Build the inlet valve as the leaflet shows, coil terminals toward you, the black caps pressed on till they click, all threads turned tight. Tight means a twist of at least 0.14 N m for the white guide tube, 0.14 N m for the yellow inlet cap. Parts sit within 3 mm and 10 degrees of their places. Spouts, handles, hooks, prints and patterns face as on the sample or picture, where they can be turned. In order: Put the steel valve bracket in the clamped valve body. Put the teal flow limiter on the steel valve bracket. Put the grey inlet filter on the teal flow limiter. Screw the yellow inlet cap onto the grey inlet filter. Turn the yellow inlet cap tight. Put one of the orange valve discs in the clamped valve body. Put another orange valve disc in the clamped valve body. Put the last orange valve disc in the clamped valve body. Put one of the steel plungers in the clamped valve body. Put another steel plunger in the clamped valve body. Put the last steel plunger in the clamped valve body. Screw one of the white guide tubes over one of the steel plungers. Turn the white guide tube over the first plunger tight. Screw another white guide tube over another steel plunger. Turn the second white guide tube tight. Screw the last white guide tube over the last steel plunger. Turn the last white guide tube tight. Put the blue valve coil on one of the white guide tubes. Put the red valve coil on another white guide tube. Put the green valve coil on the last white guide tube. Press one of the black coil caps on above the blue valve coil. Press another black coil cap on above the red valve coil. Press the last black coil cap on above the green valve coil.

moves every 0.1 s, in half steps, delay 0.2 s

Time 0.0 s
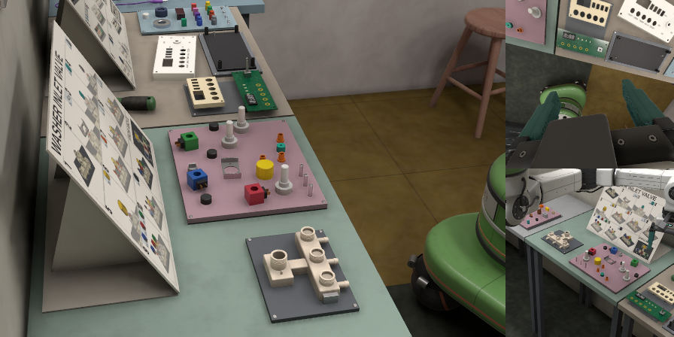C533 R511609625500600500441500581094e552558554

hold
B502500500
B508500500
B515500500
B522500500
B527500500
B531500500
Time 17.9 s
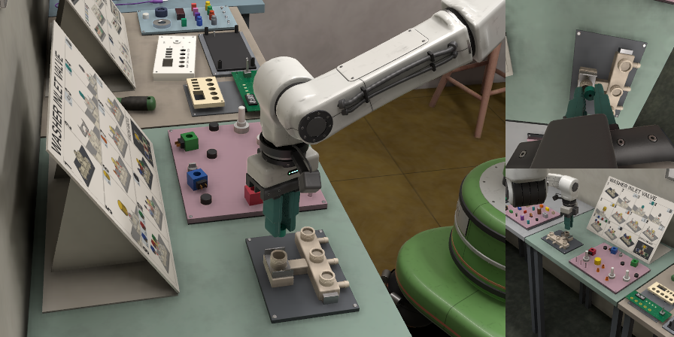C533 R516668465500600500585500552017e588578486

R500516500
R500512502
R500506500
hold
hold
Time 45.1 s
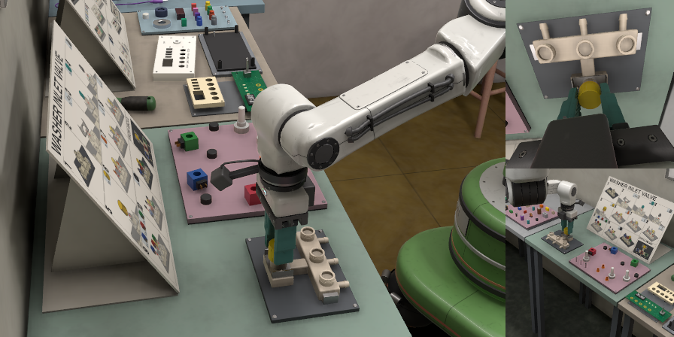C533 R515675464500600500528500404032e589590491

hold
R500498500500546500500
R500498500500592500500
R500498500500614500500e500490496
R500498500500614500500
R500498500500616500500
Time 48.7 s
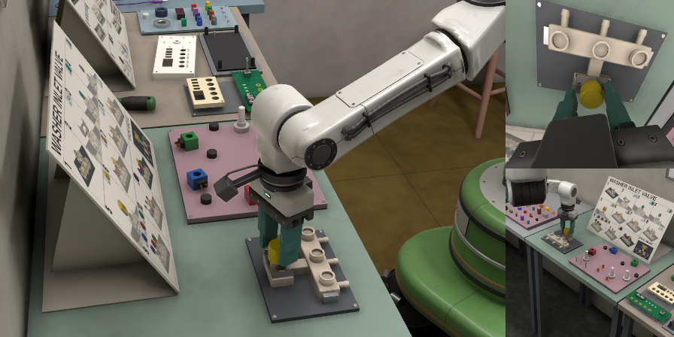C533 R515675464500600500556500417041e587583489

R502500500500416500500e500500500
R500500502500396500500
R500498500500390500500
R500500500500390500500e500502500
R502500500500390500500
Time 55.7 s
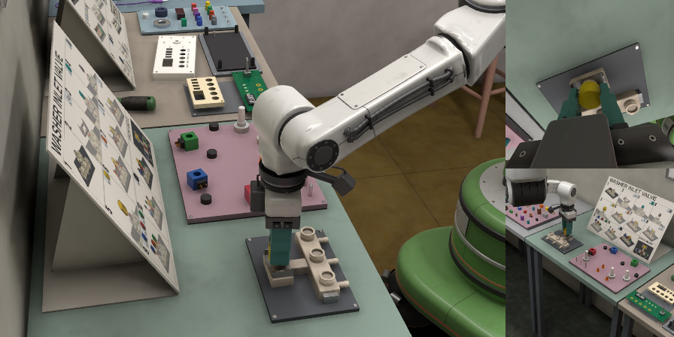C533 R516675464500600500521500598031e587585489

R500496500500614500500e498494498
R500496502500614500500
R500496502500616500500
R500496502500610500500e498494496
R500496502500584500500
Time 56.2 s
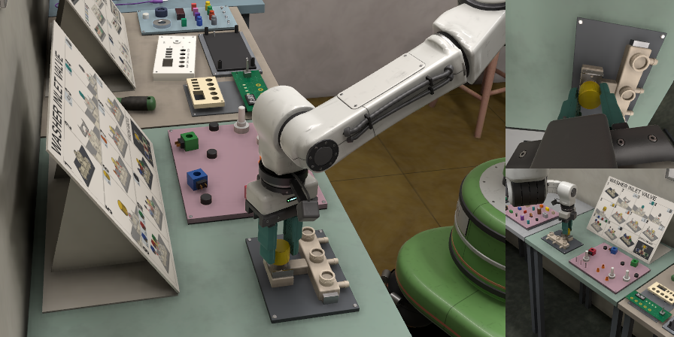C533 R515675464500600500595500532031e587585489

R500496500500556500500
R500496500500542500500
R500496500500538500500
R500496502500538500500
R500496502500544500500
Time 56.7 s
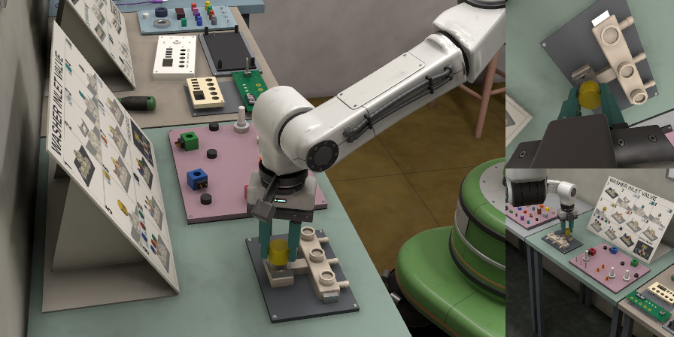C533 R515675464500600500597500478031e587584489

R500496502500568500500e496492496
R500496502500590500500
R500496500500582500500
R500496500500558500510
R500496500500530500500
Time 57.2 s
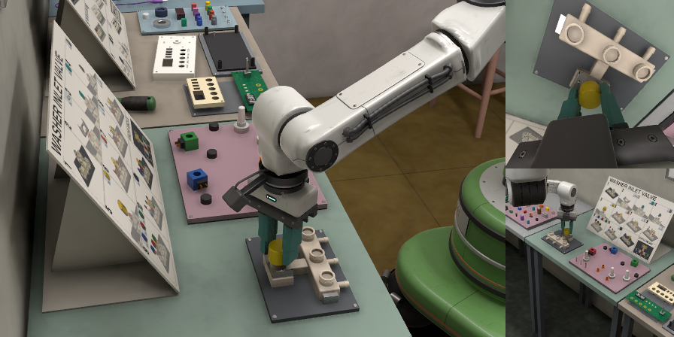C533 R515676464500600500567500426031e587583489

hold
hold
hold
hold
R502500502500494500500
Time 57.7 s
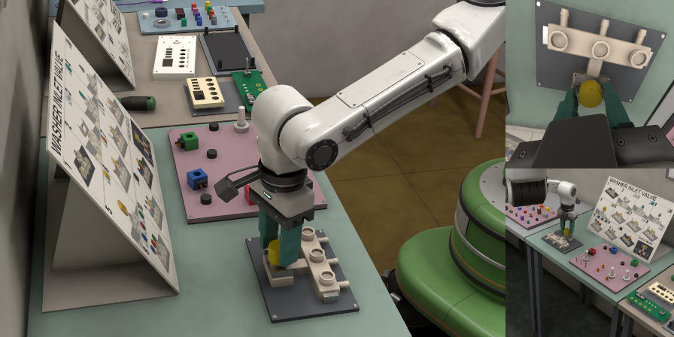C533 R515675464500600500557500418041e587583489

R502500502500458500500
R500500500500420500500e500498500
R500500500500402500500
R500498500500398500500
R500500502500398500500
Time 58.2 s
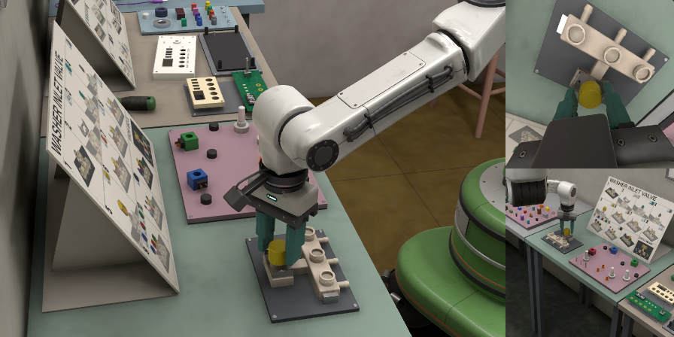C533 R515675464500600500588500452041e587583489

R500498500500398500500e498500500
R500500500500398500500
R500498500500396500500
R500500502500396500500e500502500
R500498500500398500500
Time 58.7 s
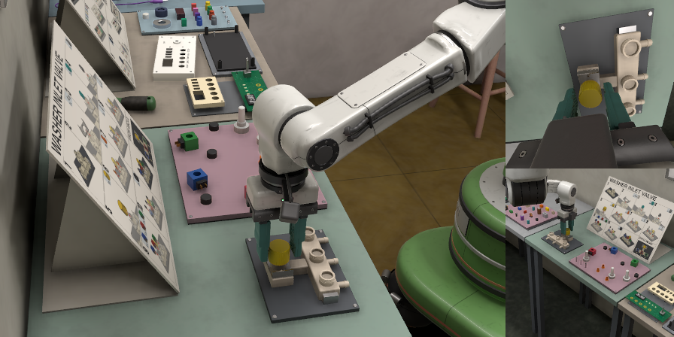C533 R515675464500600500591500542041e587584489

R500498500500398500500
R500500502500404500500
R500500502500438500500
Re496494496
hold
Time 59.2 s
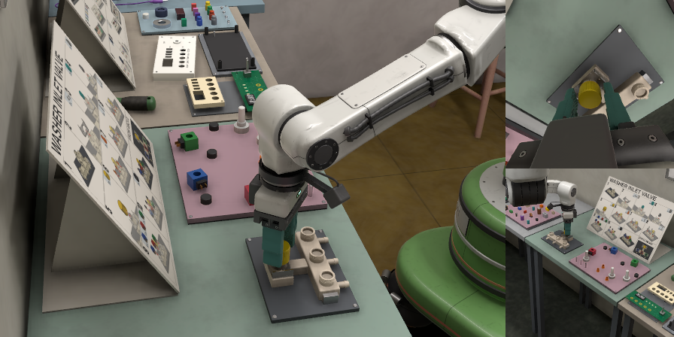C533 R515675464500600500532500595041e588586490

R500498498500500500460
hold
hold
R500500502
hold
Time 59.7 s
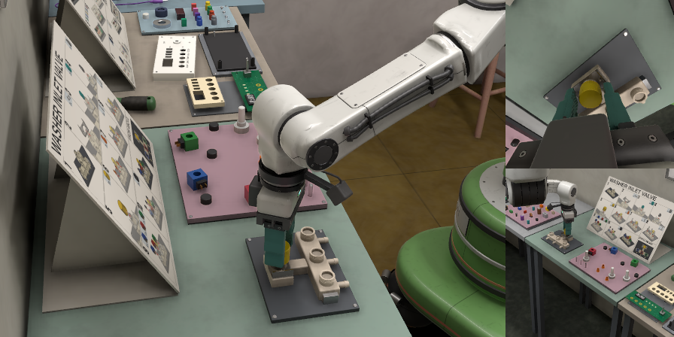C533 R515675464500600500530500595034e587584489

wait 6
R500502502
hold
hold
R500502502500540500500
R500502502500580500500
R500502502500600500500
R500502502500602500500
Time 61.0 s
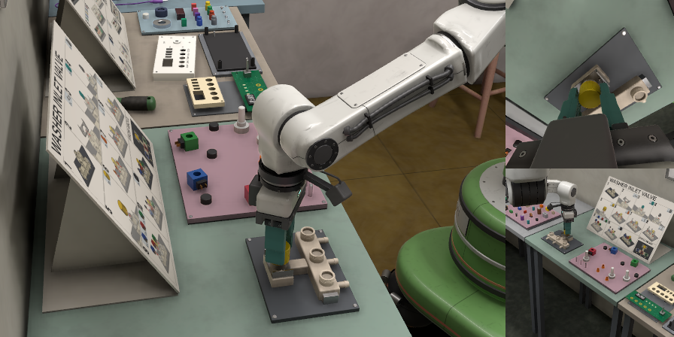C533 R515675464500600500547500588031e587585489

R500502502500602500500e496494498
R500500500500496500500
hold
hold
hold
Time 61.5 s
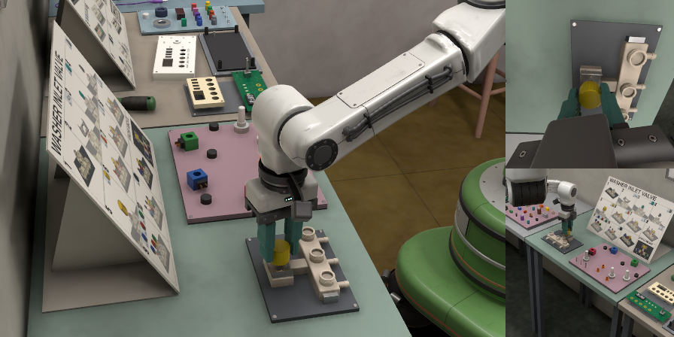C533 R515675464500600500581500559031e587584489

hold
R500498500500540500500
R500498500500580500500
R500498500500600500500
R500500500500476500500e500500500
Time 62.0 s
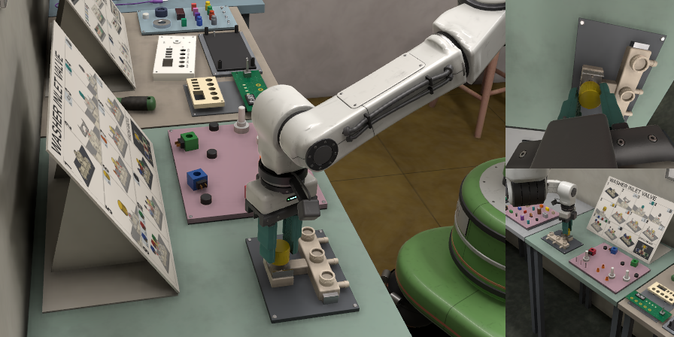C533 R515675464500600500593500538032e587585489

hold
hold
hold
hold
R500500500500530500500
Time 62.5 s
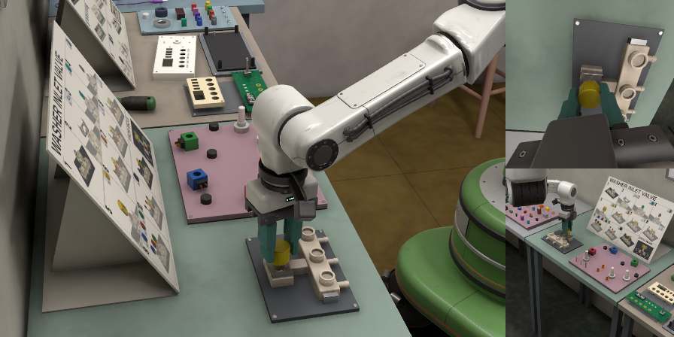C533 R515675464500600500588500547031e587585489

R500500500500558500500
R500500500500546500500
R500500500500520500500
hold
hold
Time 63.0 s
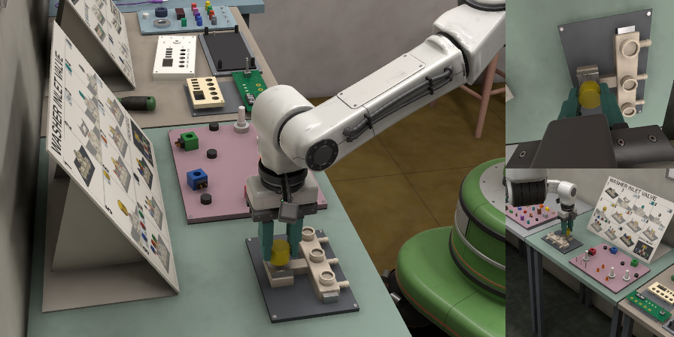C533 R515675464500600500598500521031e587585489

R500500500500500500510
R500500500500500500509
hold
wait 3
R500498502
hold
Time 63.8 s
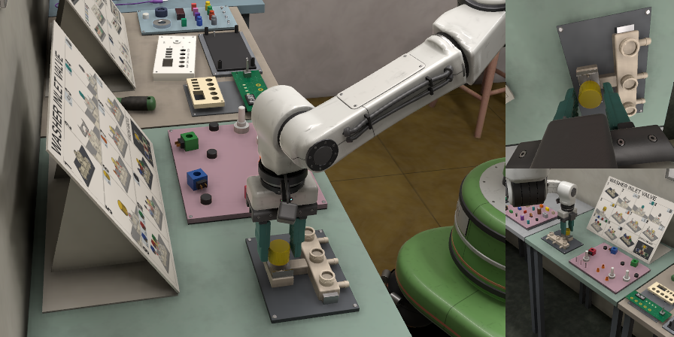C533 R515675464500600500598500521040e587585490

hold
hold
R500490500
R500480502
R500472516500496500500
R498472538500490500484
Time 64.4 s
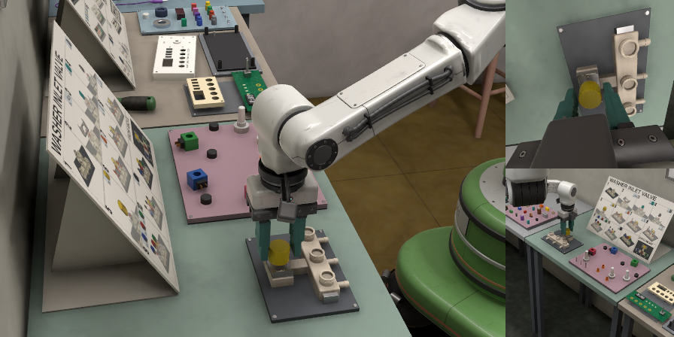C533 R515674464500600500598500521040e588584489

R495476565500478500500e517480488
R494480589500466500500e513484490
R494486603500460500500
R494488609500456500500
R495492611502454500500
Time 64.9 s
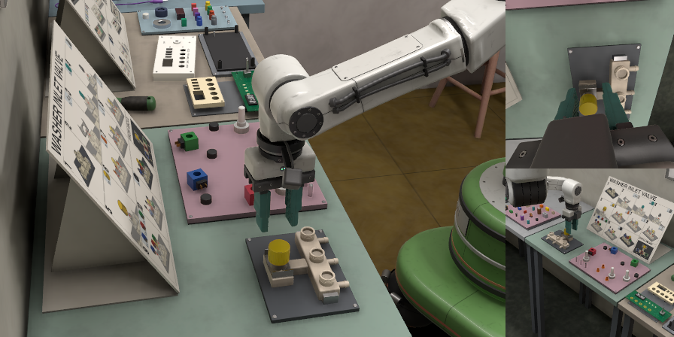C533 R514668479500600500592500539029e592581486

R493494612502454500500
R494496609500456500500e481512510
R495498611500456500500e473512513
R495500611502454500500
R492504610502454500500
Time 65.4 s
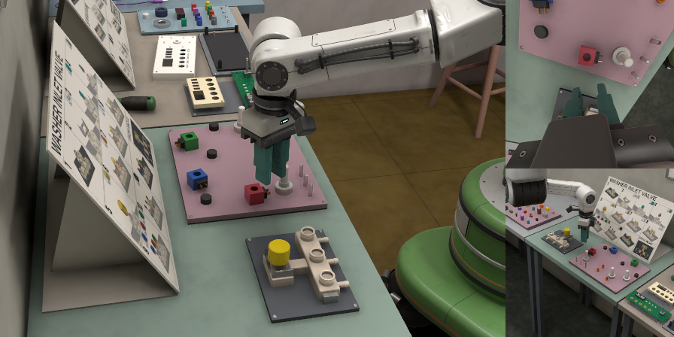C533 R513666508499600499570501572024e589584489

R492510604500456500500
R495516595500462500500
R497522577500470500500e471528527
R496526555500478500500
R498524532500488500500
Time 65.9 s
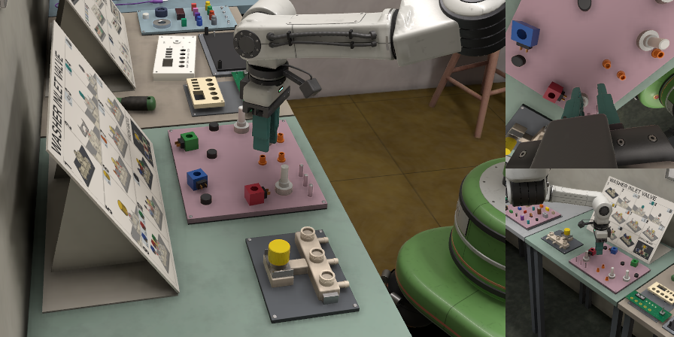C533 R511669535500600500538500592024e581592496

R500520514
R500510504
hold
hold
hold
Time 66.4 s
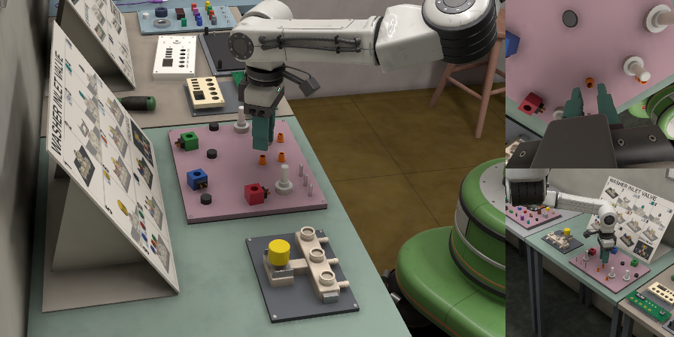C533 R511674541500600499531501595024e579595498

R500506498
R500514498502498500500
R500524500
R500528500
R500528500
R500524500500500500476
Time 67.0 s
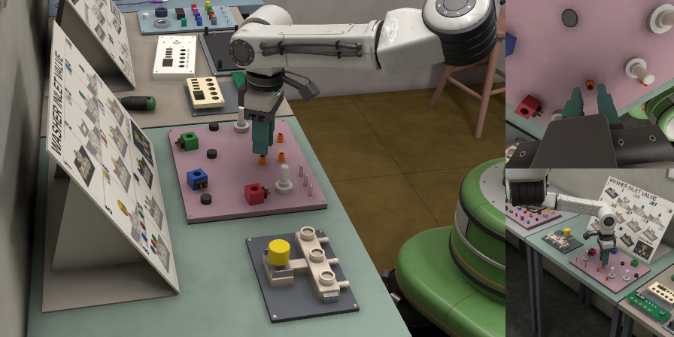C533 R511677541500600500530500595024e580597500

R500516500
R500508500
hold
hold
hold
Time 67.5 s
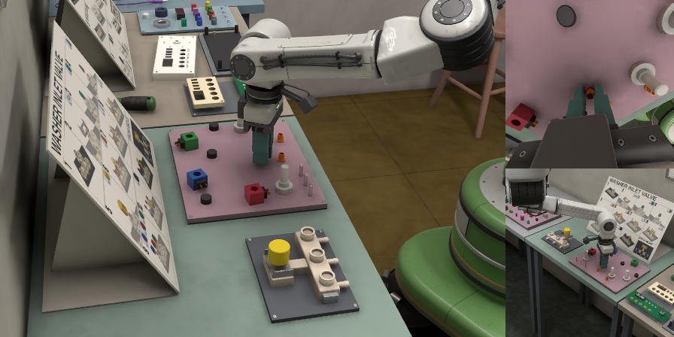C533 R511682540500600500530500595011e580599501

R500492500
R500482500
R502466496
R504454485500496500500e504474479
R510444463500492500500
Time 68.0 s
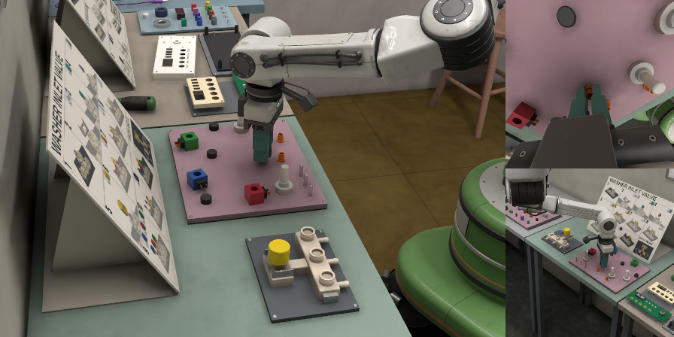C533 R511680541500600500531500595010e580598500

R515442440500488498500
R521450417500484498500
R525464404500482500500
R528478396500482500500e559476471
R528486396500482500500e554478476
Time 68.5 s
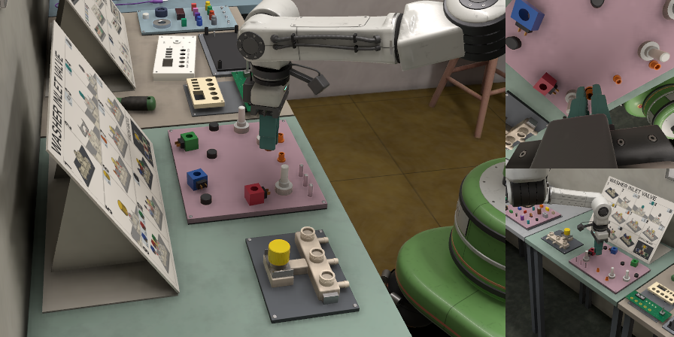C533 R514666526500600500521500598010e590590491

R526492396498482500500e548486482
R526498396498482500500e545490487
R526500394500482500500e539490489
R528502394500482500500e535490490
R528504394500482500500e529492493
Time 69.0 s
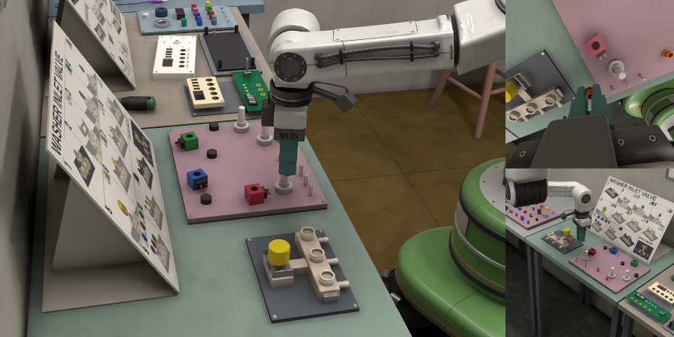C533 R522664499500600500505500600010e602586487

R528504394500482500500e522494496
R526506396500482500500e514498498
R527510398498484500500e506496497
R524512407498486500500
R521512417498488500500
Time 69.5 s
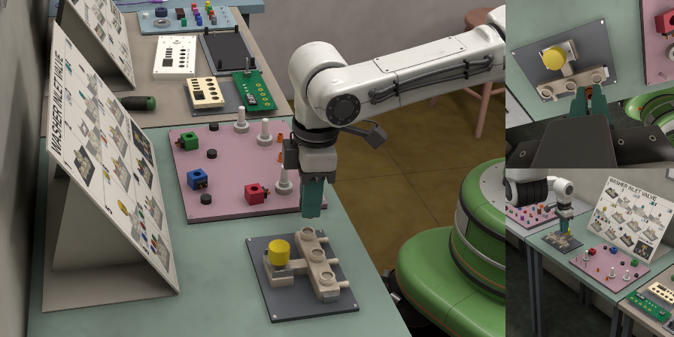C533 R529665471500600501488499599010e607585485

R515518440498492500500
R511522458498494500500
R506524479
R503524494500500500500
R500518500
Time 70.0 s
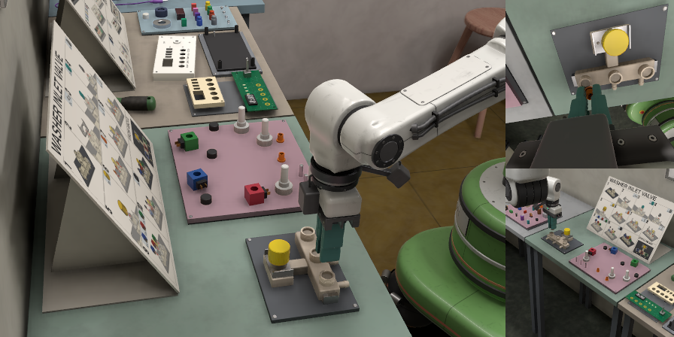C533 R533670454500600500480500598010e605586486

R500510500
R500504500
hold
hold
hold
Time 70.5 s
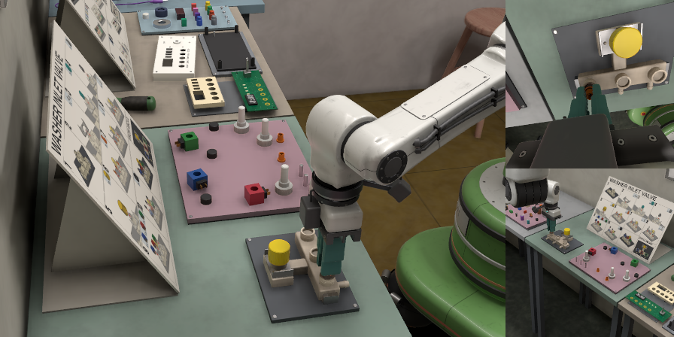C533 R533674454500600500480500598010e604588487

R500500500
R498504500
R498506500
R500508502
R500508502
R500508500
R500506500
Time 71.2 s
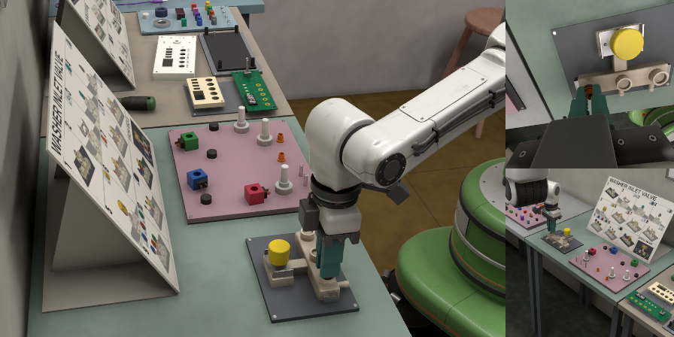C533 R533675454500600500480500598010e603589488

hold
hold
hold
R500498500500500500510
R500498500500500500509
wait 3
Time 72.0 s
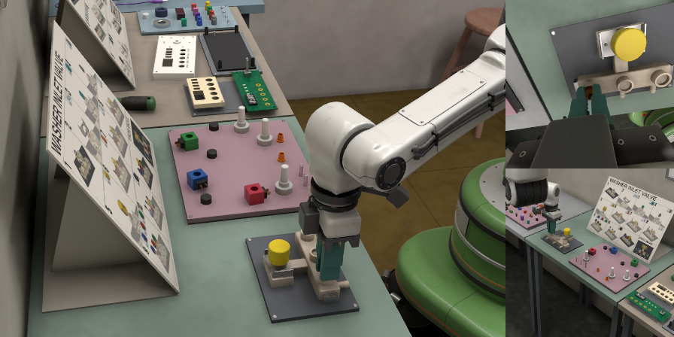C533 R533676454500600500480500598010e603589488

hold
hold
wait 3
R500490500
R500480504
R498472518
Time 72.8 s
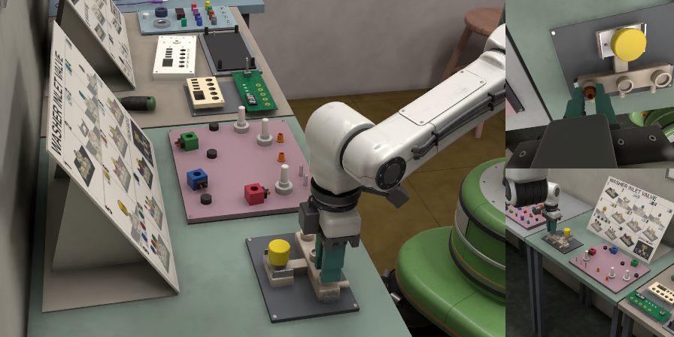C533 R533675454500600500480500598019e603589488

R494472539500500500504e519486492
R489476566e521488494
R488480588e520496496
R484486605e514504500
R484488608e506506503
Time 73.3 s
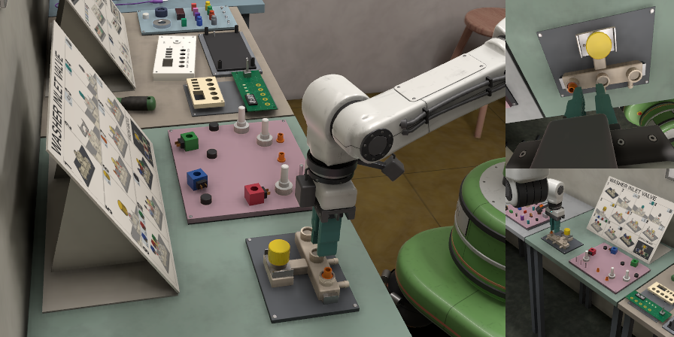C533 R531669466500600500480500598019e608586486

R485490612e498508504
R485492612e491510505
R483494613e483514508
R482494611e475514509
R484496610e469516512
